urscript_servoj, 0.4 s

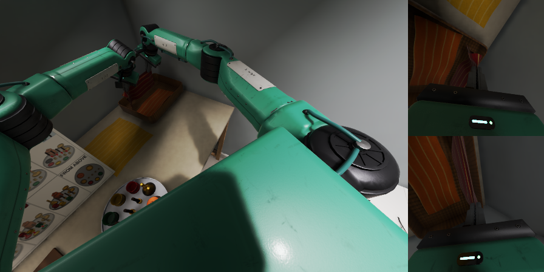R joints 85 11 -83 29 -90 62 -106, 911 -156 912, 39 25 -88, 75 47 47, 2. L joints 91 -3 -100 48 -111 80 -164, 809 -5 912, 39 25 -89, 53 73 44, 2. Torso joints 582. Base. Head -32 57. Camera 117 -38 1359, 46 -29 -84, -53 -85 0
servoj([1.4860, 0.1855, -1.4477, 0.5050, -1.5705, 1.0752, -1.8485]) # right
rq_move(251) # right
servoj([1.5807, -0.0473, -1.7438, 0.8291, -1.9341, 1.3970, -2.8664]) # left
rq_move(251) # left
set_torso([0.582])
set_base([0.000, 0.000, 0.0000])
set_head([-0.5547, 0.9962])

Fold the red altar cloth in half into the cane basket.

servoj([1.4811, 0.2004, -1.4544, 0.5315, -1.5762, 1.0764, -1.8348]) # right
rq_move(255) # right
servoj([1.5765, -0.0486, -1.7475, 0.8391, -1.9380, 1.3970, -2.8525]) # left
rq_move(255) # left
set_base([0.000, 0.000, 0.0005])
